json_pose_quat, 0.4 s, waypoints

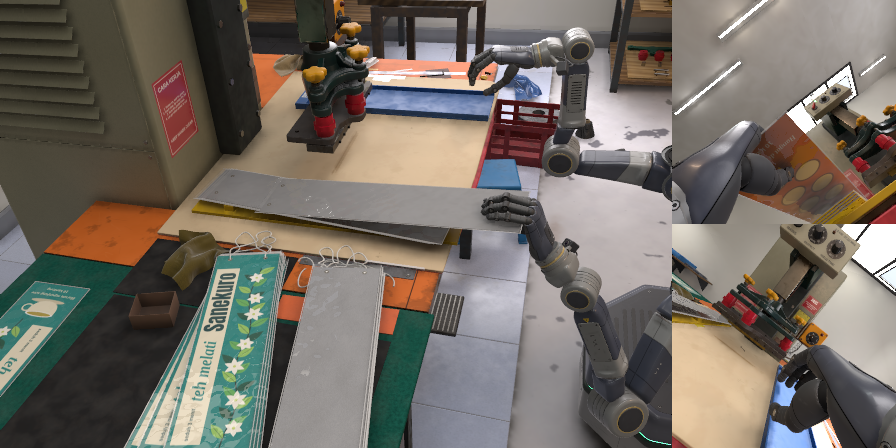R 590 -159 881, 62 11 -78, 76 13 63, 30, tips 15 24 124, 21 69 125, 4 69 125, -12 70 122, -28 72 109. L 512 288 836, 99 -10 12, 13 12 -98, 0, tips 15 -42 124, 20 -54 125, 4 -52 125, -13 -50 122, -28 -51 109. Base. Camera 422 1336 1580, 29 -75 -59, -95 -30 -9
{"right": {"position": [0.590, -0.159, 0.881], "rotation": [0.216, 0.606, 0.721, 0.255], "gripper": 0.030, "thumb": [0.015, 0.024, 0.124], "index": [0.021, 0.069, 0.125], "middle": [0.004, 0.069, 0.125], "ring": [-0.012, 0.070, 0.122], "little": [-0.028, 0.072, 0.109]}, "left": {"position": [0.512, 0.288, 0.836], "rotation": [0.538, -0.412, 0.518, -0.522], "gripper": 0.000, "thumb": [0.015, -0.042, 0.124], "index": [0.020, -0.054, 0.125], "middle": [0.004, -0.052, 0.125], "ring": [-0.013, -0.050, 0.122], "little": [-0.028, -0.051, 0.109]}, "base": [0.000, 0.000, 0.000]}

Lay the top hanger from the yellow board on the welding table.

{"right": {"little": [-0.028, 0.072, 0.110]}, "left": {"position": [0.492, 0.288, 0.855], "rotation": [0.540, -0.409, 0.519, -0.521], "thumb": [0.017, -0.055, 0.118], "index": [0.020, -0.044, 0.121], "middle": [0.005, -0.051, 0.124], "ring": [-0.012, -0.048, 0.121]}}
